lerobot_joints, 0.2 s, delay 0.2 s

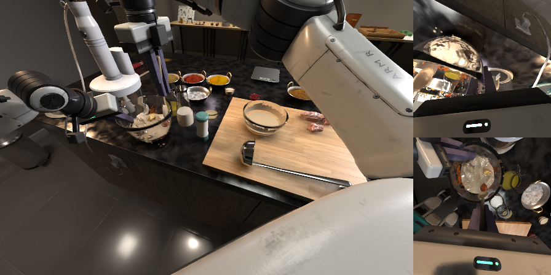R joints 112 1 -95 43 -72 105 -1, 561 -56 189, -2 -4 -100, 68 -73 2, 10. L joints 80 36 -74 94 65 -66 50, 630 96 62, 54 -30 -79, 21 95 -22, 11. Torso joints 352. Base. Head -22 47. Camera 144 -30 401, 63 -26 -73, -38 -93 0
{"right_j1.pos": 112.4, "right_j2.pos": 1.3, "right_j3.pos": -95.4, "right_j4.pos": 42.7, "right_j5.pos": -72.3, "right_j6.pos": 105.4, "right_j7.pos": -1.0, "right_grip.pos": 8, "left_j1.pos": 80.0, "left_j2.pos": 36.1, "left_j3.pos": -74.5, "left_j4.pos": 93.6, "left_j5.pos": 65.0, "left_j6.pos": -65.9, "left_j7.pos": 49.7, "left_grip.pos": 8, "t1.pos": 352.2, "forward.pos": 0.0, "left.pos": 0.0, "turn_left.pos": 0.0, "pan.pos": -22.0, "tilt.pos": 47.0}

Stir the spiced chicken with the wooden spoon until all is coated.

{"right_j1.pos": 112.8, "right_j2.pos": -0.3, "right_j3.pos": -98.5, "right_j4.pos": 42.6, "right_j5.pos": -77.1, "right_j6.pos": 107.0, "right_j7.pos": -15.9, "right_grip.pos": 1, "left_j1.pos": 79.6, "left_j2.pos": 36.2, "left_j3.pos": -74.2, "left_j4.pos": 93.3, "left_j5.pos": 65.6, "left_j6.pos": -65.2, "left_j7.pos": 49.3, "left_grip.pos": 0, "t1.pos": 352.1, "forward.pos": 0.0, "left.pos": -0.1, "turn_left.pos": 0.0, "pan.pos": -22.0, "tilt.pos": 47.0}
